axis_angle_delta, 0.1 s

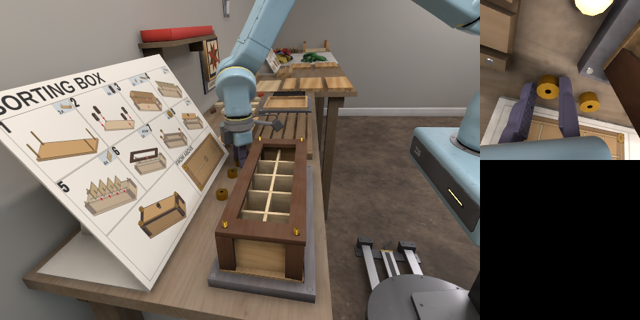R 587 17 -3, 0 0 -100, -58 82 0, 28. Base. Camera 443 574 297, 23 -86 -46, -97 -22 -7

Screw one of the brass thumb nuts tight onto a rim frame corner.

position: 0.0 0.0 0.0; gripper: 0.0
